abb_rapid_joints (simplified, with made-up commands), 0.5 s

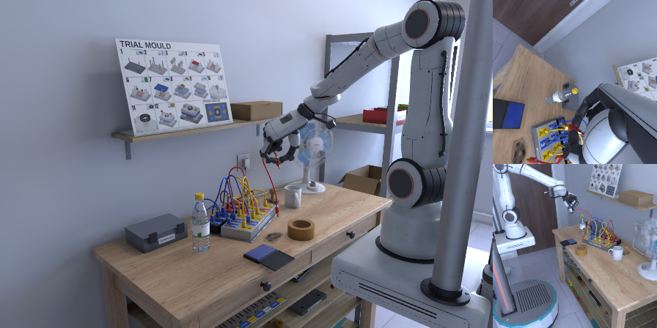R joints 23 -4 124 -115 -51 74, 559 -81 326, 32 -20 -92, 55 83 1, 0, tips 26 50 154, 27 79 156, 9 64 89, -14 61 80, -31 59 73. Torso joints 554. Base. Camera -204 905 641, 66 -71 -25, -74 -68 0
MoveAbsJ [22.9,-4.4,123.7,-115.2,-51.4,73.7], v10, fine, tool0;
g_MoveTo 0.0;
Set_thumb [26.3,50.2,153.9];
Set_index [27.2,78.7,156.4];
Set_middle [9.5,63.8,89.2];
Set_ring [-14.3,61.4,79.5];
Set_little [-31.0,59.1,72.5];
Set_torso [554.2];
Set_base [0.0,0.0,0.0];

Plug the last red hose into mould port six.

MoveAbsJ [27.9,1.3,124.9,-101.0,-40.4,44.2], v200, fine, tool0;
Set_thumb [29.2,71.1,143.3];
Set_index [29.8,59.7,145.3];
Set_middle [9.5,63.9,89.1];
Set_ring [-14.5,61.8,79.0];
Set_little [-30.4,59.0,72.7];
Set_base [-0.1,0.1,0.0];
